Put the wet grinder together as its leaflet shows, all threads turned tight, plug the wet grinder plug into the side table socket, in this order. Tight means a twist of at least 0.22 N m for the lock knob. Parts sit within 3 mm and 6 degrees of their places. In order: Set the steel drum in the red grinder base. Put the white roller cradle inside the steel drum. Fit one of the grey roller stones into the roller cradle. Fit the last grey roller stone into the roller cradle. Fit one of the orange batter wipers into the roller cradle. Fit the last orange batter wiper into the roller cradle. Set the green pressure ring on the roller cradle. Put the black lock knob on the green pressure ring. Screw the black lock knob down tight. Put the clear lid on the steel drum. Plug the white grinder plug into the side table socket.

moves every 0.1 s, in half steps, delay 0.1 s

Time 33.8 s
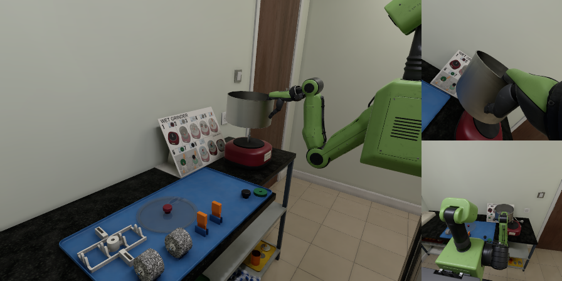C519 R568562530470591528431459560000t516530625i521544623m506545622r488549621e621596496

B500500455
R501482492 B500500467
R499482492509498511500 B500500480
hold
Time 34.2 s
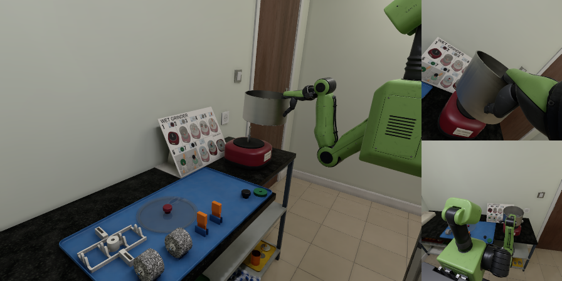C519 R588562541475592531443460571000t516530625i521544623m506545622r488548621e633596499

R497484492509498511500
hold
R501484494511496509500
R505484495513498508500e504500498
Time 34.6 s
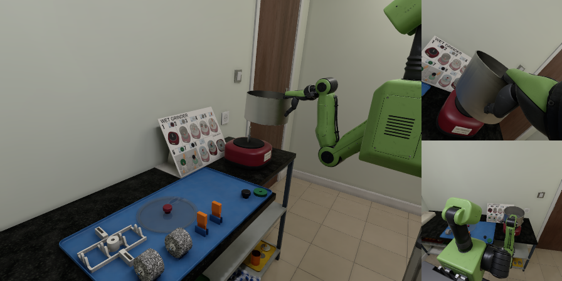C519 R589562542475592531444460572000t516530625i521543623m506545622r488549621e634596499

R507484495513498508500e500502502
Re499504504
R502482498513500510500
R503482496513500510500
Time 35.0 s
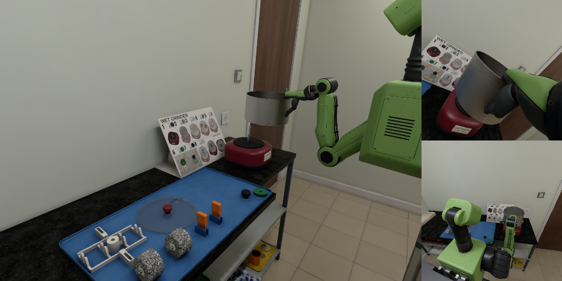C519 R589562541476592531442460571000t516529625i521543623m506545622r488549621e633596499

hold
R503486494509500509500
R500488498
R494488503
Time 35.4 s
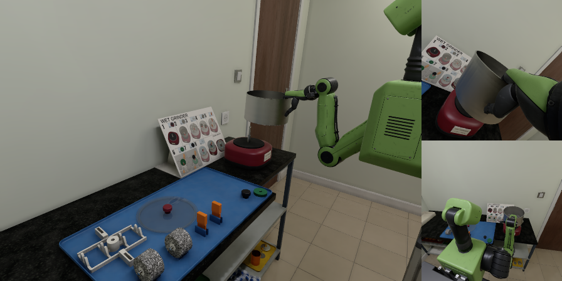C519 R589562541475592532442460571000t516529625i521543623m506545622r488549621e633596499

R485484512511500509500
R478482521511500507500
R471484530509500507500
R464484537
